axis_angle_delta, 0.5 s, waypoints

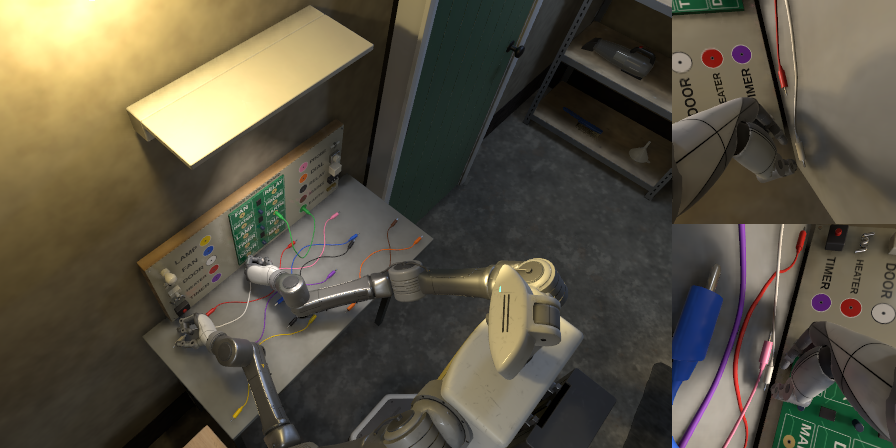R 797 55 30, 65 -57 -50, 66 75 0, 15, tips 15 28 134, 17 72 136, 7 47 80, -11 43 71. L 769 390 31, 55 67 -50, -77 64 0, 15, tips 15 -29 134, 17 -73 135, 7 -47 80, -11 -43 71. Base. Camera 113 529 1492, 35 -43 -83, -72 -69 6

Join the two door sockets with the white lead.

right position: 0.3 0.0 -2.2; rotation: 0.69 0.23 0.69 0.6; gripper: 1.5; thumb: 0.1 0.0 0.0; index: 0.0 0.0 0.0; middle: 0.0 0.0 0.0; ring: 0.0 0.0 -0.1
left position: 0.1 0.0 -2.2; rotation: -0.31 -0.48 -0.82 0.1; thumb: 0.1 0.0 0.0; index: 0.0 0.0 0.0; middle: 0.0 0.0 0.0; ring: 0.0 0.0 0.0
base: 0.0 0.0 0.0
